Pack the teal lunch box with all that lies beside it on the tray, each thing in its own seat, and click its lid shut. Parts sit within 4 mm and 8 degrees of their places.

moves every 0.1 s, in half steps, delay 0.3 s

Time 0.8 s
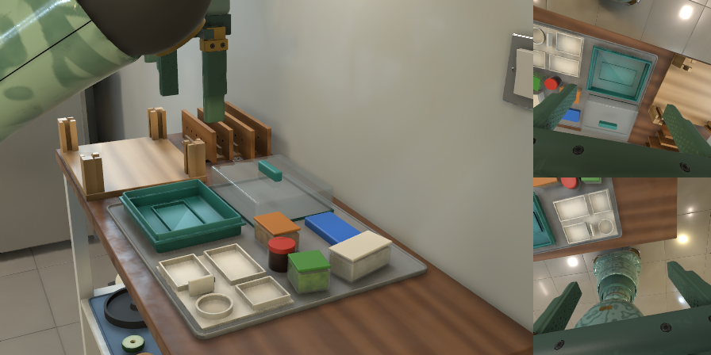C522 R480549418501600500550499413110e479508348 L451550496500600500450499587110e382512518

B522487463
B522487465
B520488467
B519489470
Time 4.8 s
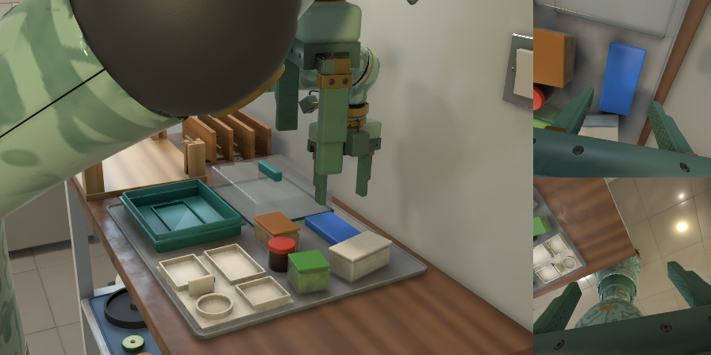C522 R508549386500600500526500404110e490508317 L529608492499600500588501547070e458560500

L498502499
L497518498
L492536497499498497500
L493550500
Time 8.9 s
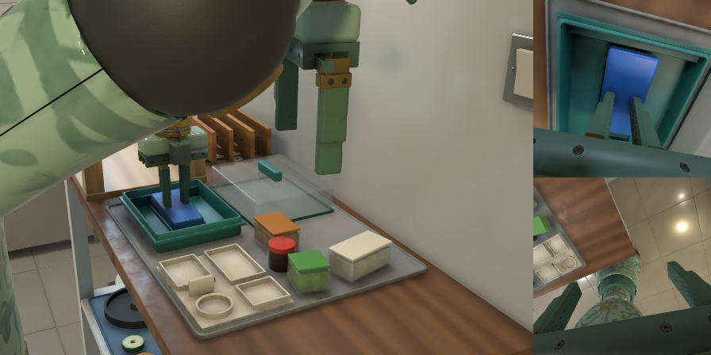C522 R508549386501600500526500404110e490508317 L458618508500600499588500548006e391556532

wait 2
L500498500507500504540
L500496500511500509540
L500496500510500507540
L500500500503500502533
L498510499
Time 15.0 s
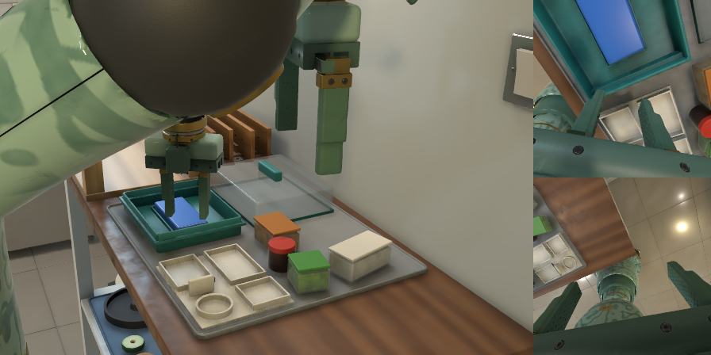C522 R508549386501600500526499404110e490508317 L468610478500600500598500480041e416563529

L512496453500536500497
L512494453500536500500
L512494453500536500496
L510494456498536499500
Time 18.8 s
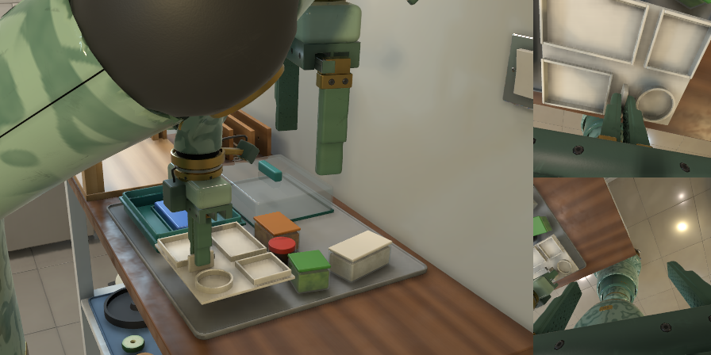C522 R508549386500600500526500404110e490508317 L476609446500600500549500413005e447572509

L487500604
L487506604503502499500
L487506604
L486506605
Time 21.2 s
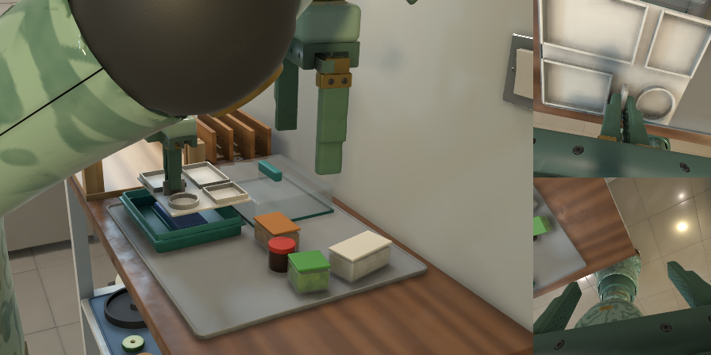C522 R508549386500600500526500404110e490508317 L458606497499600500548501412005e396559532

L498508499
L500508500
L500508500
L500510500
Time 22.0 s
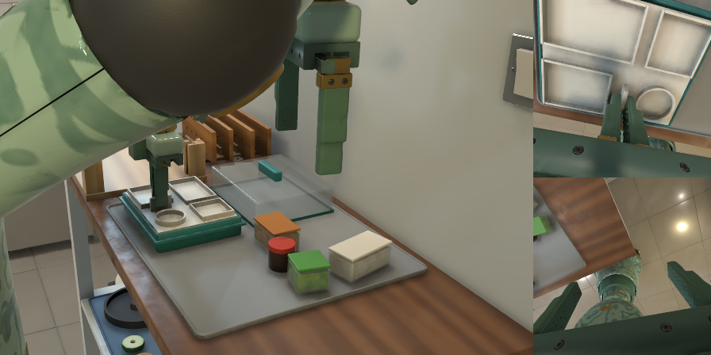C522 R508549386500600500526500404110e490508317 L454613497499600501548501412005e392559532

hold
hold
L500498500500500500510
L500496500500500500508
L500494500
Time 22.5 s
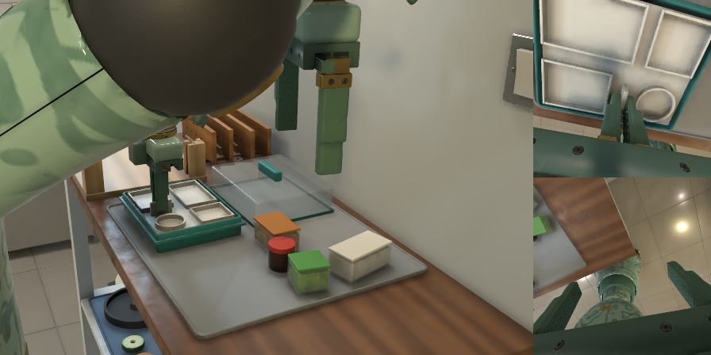C522 R508549386500600500526500404110e490508317 L454615496499600501548501412005e392559532

L498490499
L498472499
L508454496500500500506
L541460484500498500500
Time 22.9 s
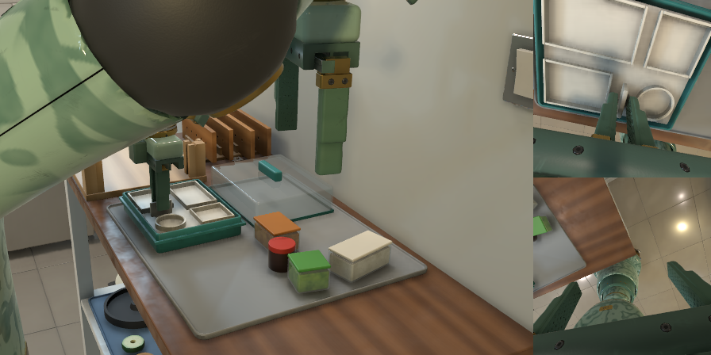C522 R508549386500600500526500404110e490508317 L454614497499600501548501412013e392559532

L579474471500494500509
L596490463500492500500
L599498462500492500507
L596500463500492500500
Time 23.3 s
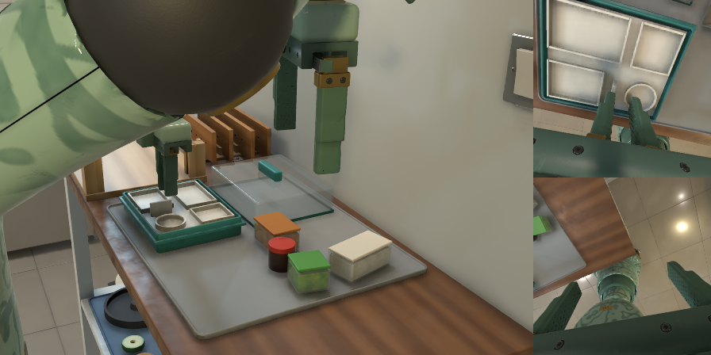C522 R508549386501600500526499404110e490508317 L460606494499600500550501413027e397560532

L597500461501492498507e601522459
L598502464501492498500
L598504464501492498507
L599502462499492497500
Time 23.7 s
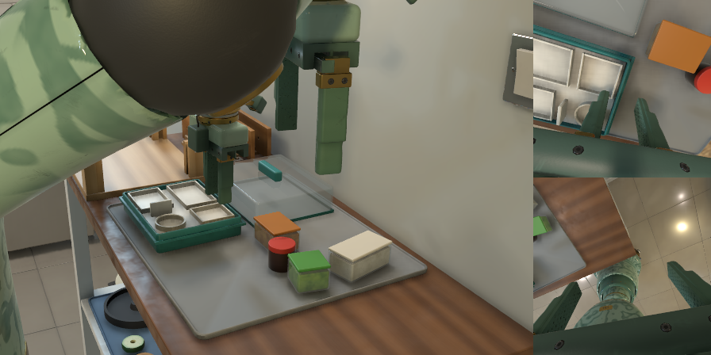C522 R508549386501600500526499404110e490508317 L482606486498600500555501416041e422567526

L599502462499492497506
L598502464501492498500
L598504464501492498510
L599504462499490497500
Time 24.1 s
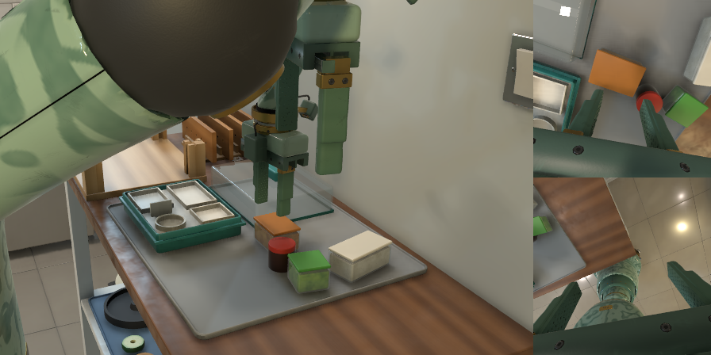C522 R508549386501600500526499404110e490508317 L504606478498600500560501420054e442569514

L595506464499490497500
L575512473
L550518482
L524514492
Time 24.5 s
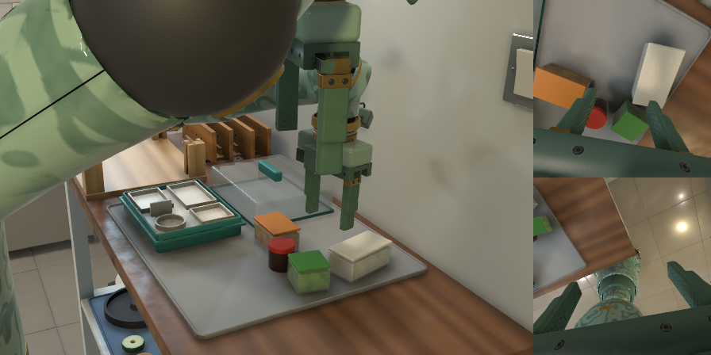C522 R508549386501600500526499404110e490508317 L525607469498600500565501424064e459568497

hold
hold
hold
hold
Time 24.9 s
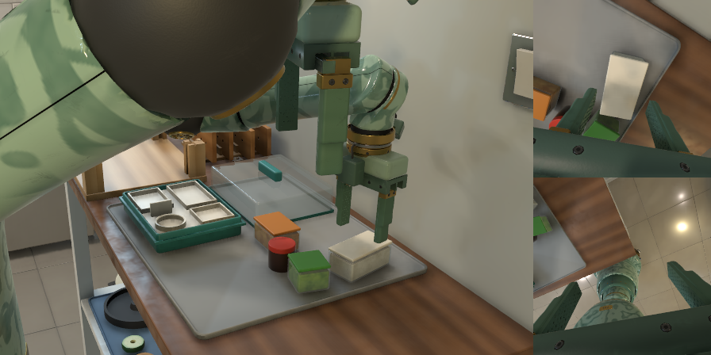C522 R508549386501600500526500404110e490508317 L534610466498600500566501425064e466567483

hold
L499500502
hold
L499498502
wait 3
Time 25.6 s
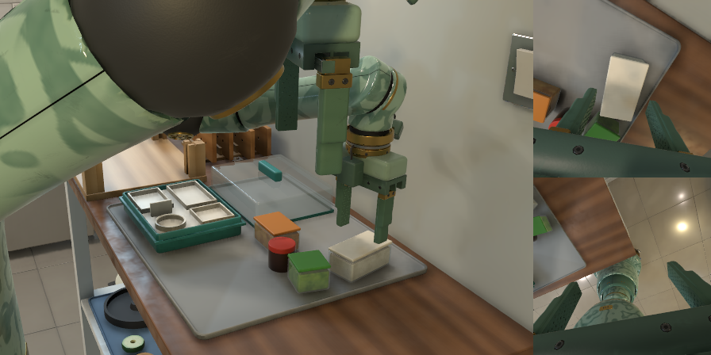C522 R508549386500600500526500404110e490508317 L534610466499600500566501425064e466567484

L500524500
L500546500500498500500
L498552499
L498542499
L498524499
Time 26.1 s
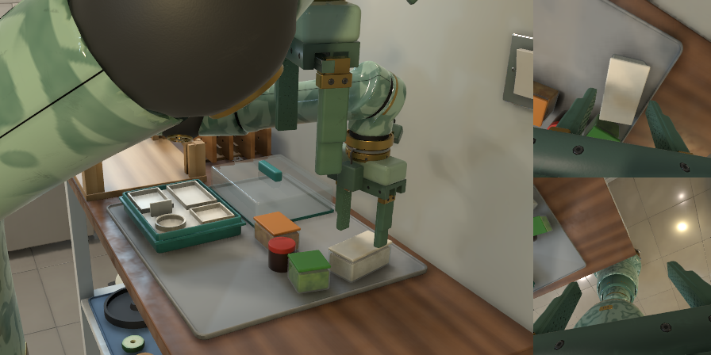C522 R508549386500600500526500404110e490508317 L534614466499600500566501425064e466568483

L500506500
hold
L498498499500500500483
hold
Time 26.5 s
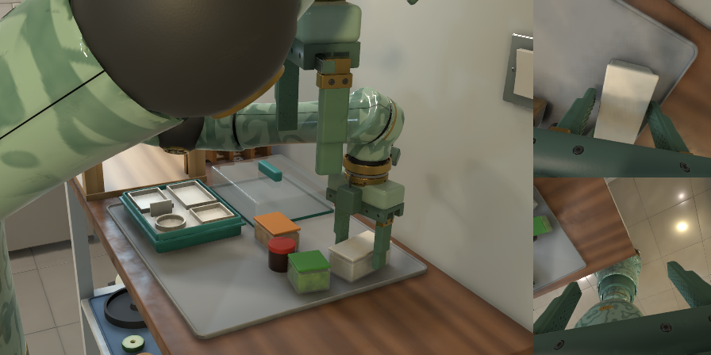C522 R508549386500600500526500404110e490508317 L534621466499600500567501426064e465573482

hold
hold
L499494502
L499474502
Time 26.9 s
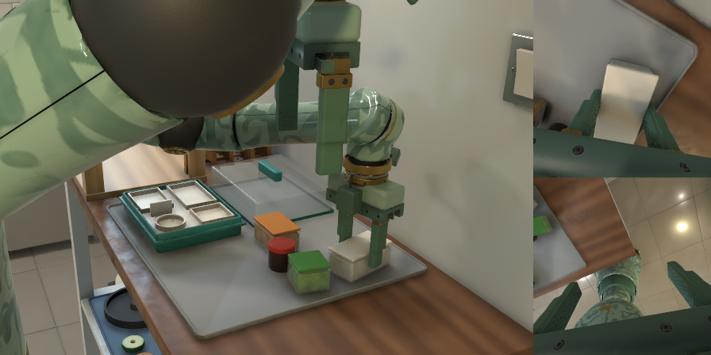C522 R508549386500600500526500404110e490508317 L534621466499600500567501426050e465573482

L497450501
L485432509
L472428517
L466448523500490500500
L462474525502478501500
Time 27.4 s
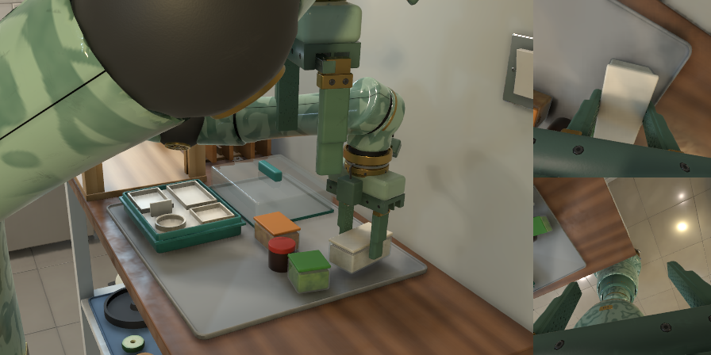C522 R508549386500600500526500404110e490508317 L534616466499600500567501426050e465570483

L457488529501468503500
L451492535499464502500
L442494541499462502500
L432498546499462502500e444502564
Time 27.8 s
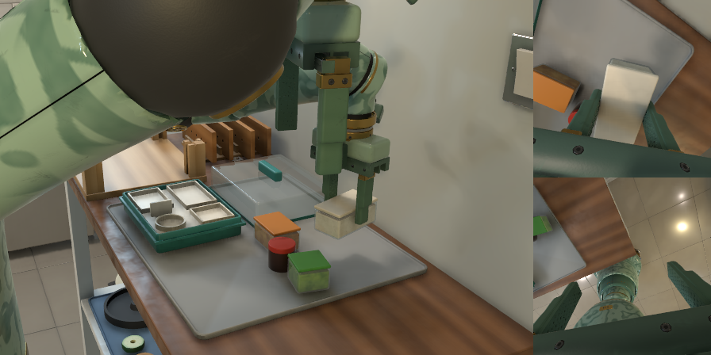C522 R508549386500600500526500404110e490508317 L528605471499600501572501431050e462566493

L429498549499462502500
L429498549499462502500
L430498548499462502500
L429498547502460501500
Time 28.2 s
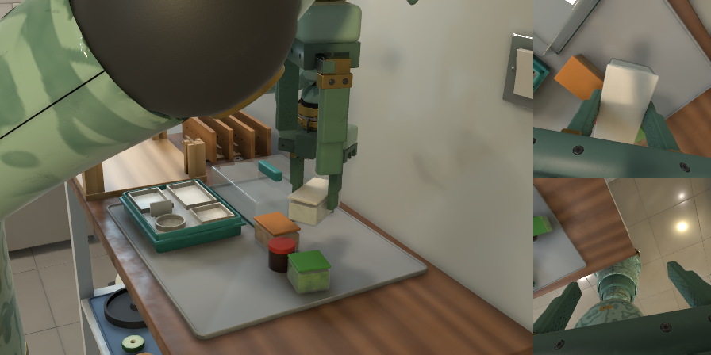C522 R508549386500600500526500404110e490508317 L515604480499600500589501454050e451566507

L428498548502462501500
L429496549499462502500
L430498548499462502500
L430498548499462502500
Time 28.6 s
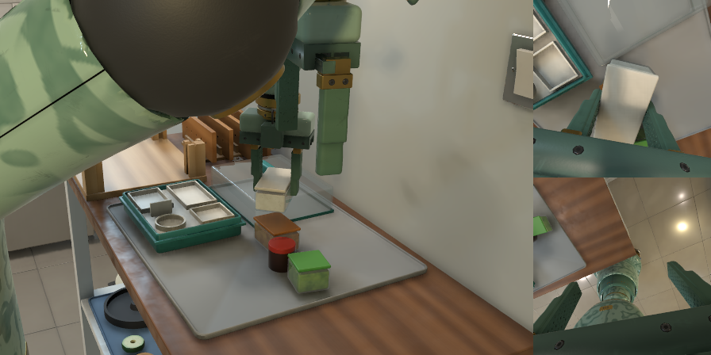C522 R508549386500600500526500404110e490508317 L500604490500600500598501481050e437564519

L429498549499462502500
L433498547499462502500
L443498539500462500500
L453500531502464501500
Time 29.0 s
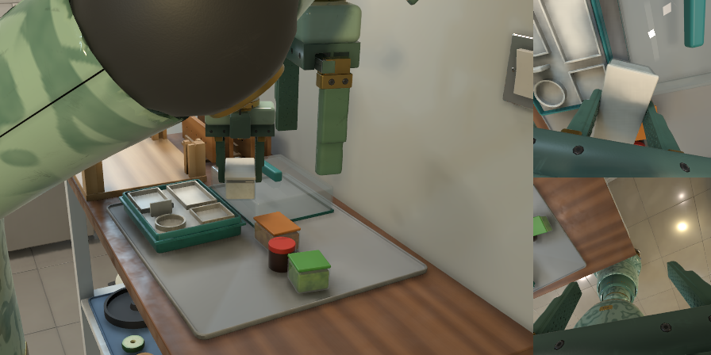C522 R508549386500600500526500404110e490508317 L485603501500600500600500509050e420561528

L461502527501468503500
L465506525499476502500
L465516525500486500500
L466526523
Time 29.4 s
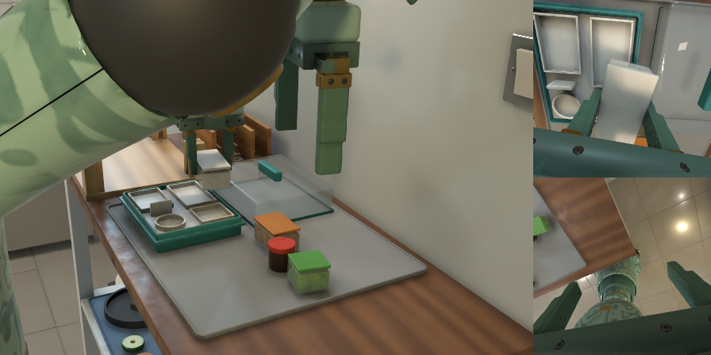C522 R508549386500600500526500404110e490508317 L473603510500600500593500537050e405557532

L478526515
L492518504
hold
L500500500
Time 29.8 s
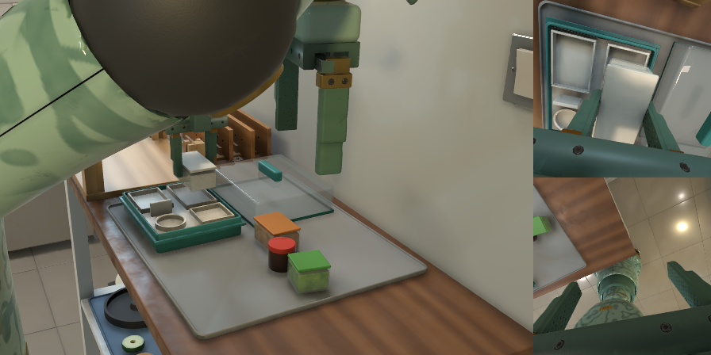C522 R508549386500600500526500404110e490508317 L465607515499600500588501548050e396555532

hold
hold
L498502499
L499508497499498497500
L498510499
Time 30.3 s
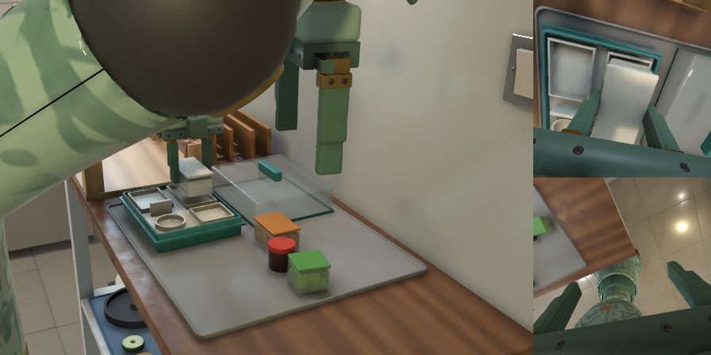C522 R508549386500600500526500404110e490508317 L464609516499600500588501548050e395556532

L497510501
L498514499
L498516499
L500510500
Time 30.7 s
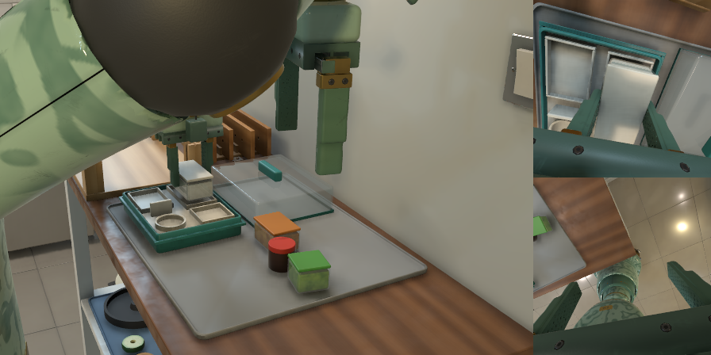C522 R508549386500600500526500404110e490508317 L464611516500600500587500549050e394556532

hold
hold
hold
L498500499500500500507
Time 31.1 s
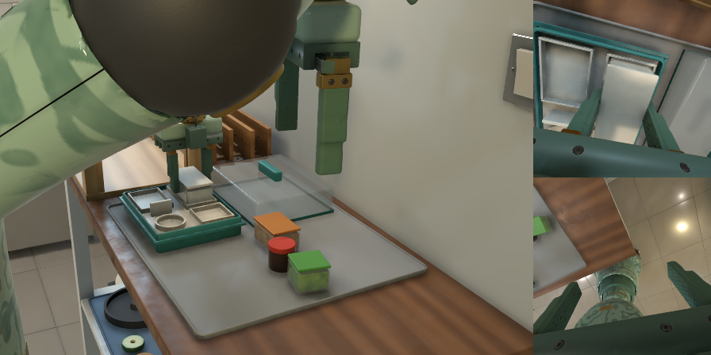C522 R508549386500600500526500404110e490508317 L464614516500600500587500549050e394556532

L498498499
L500494500
L500490500
L498474499
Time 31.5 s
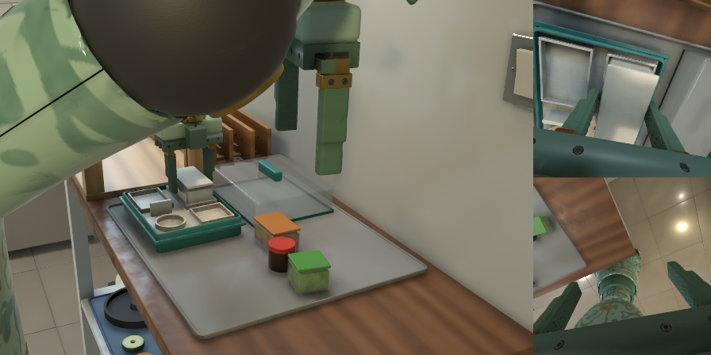C522 R508549386500600500526500404110e490508317 L464614516500600500587500549057e394556532

L502456497
L515444481
L531446460
L547468443
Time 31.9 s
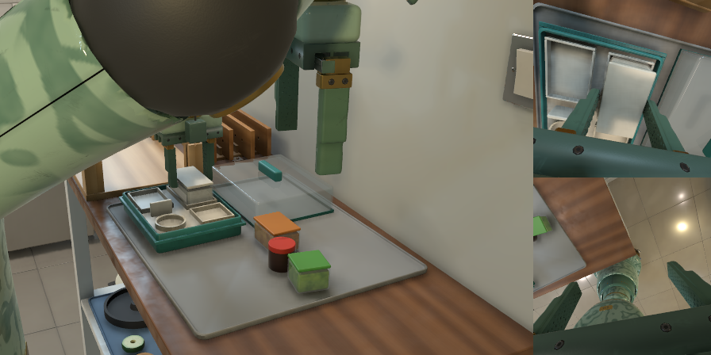C522 R508549386500600500526500404110e490508317 L464610516500600500587500549057e394556532

L556492429
L560506422500502500500
L562510424500502500500
L561512425
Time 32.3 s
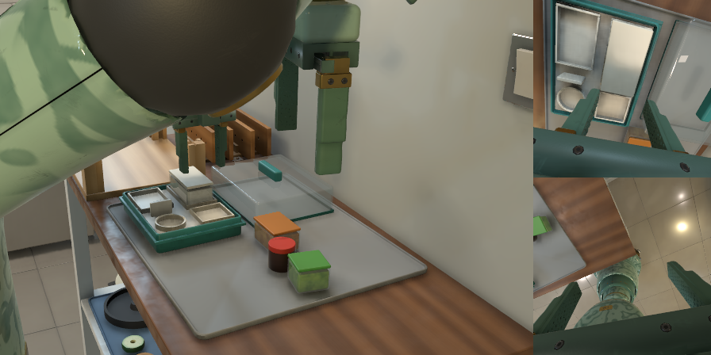C522 R508549386501600500526500404110e490508317 L472601506500600500587500549057e403556532

L561510425
L561510425
L559512424500502500500
L558514426
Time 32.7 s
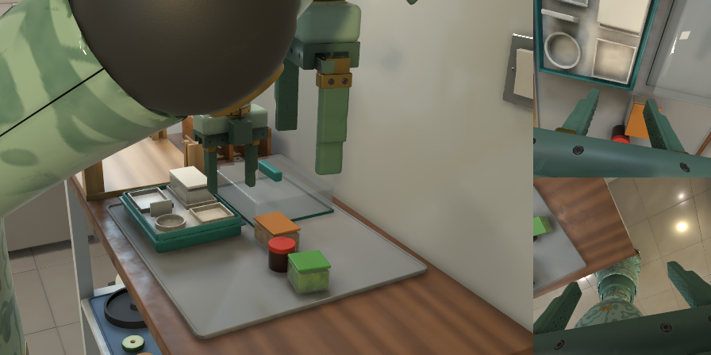C522 R508549386501600500526499404110e490508317 L486604489500600500588500548057e423560527

L558514430
L543518445498500499500
L529518464e530522469
L513512484
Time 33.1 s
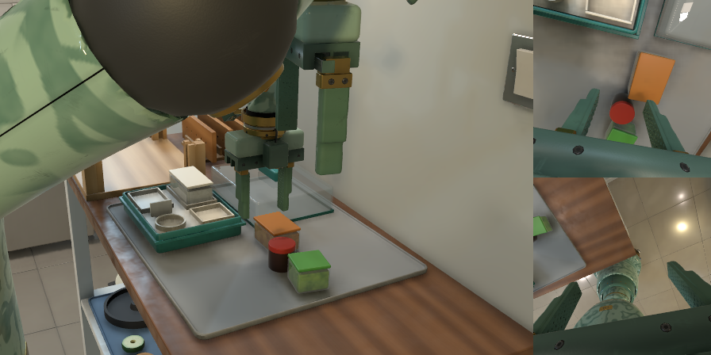C522 R508549386501600500526499404110e490508317 L499607473499600500588501547057e441562517

hold
hold
hold
L500522500
